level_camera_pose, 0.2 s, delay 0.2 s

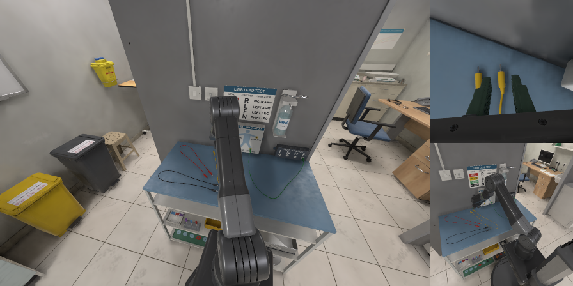R 37 678 840, -13 82 56, 97 0 23, 27. Base. Camera 737, 0 60 80, 100 0 0
R509670460487582556597500523027 B500500500

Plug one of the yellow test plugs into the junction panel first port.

R509671460
